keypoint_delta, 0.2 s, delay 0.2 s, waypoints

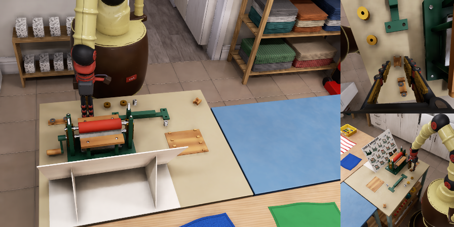R -228 975 1033, 0 100 1, 13 1 -99, 42. Base. Camera 1017, 7 68 73, 99 -11 0

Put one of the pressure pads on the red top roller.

R500517500503500474496499525 B501500500
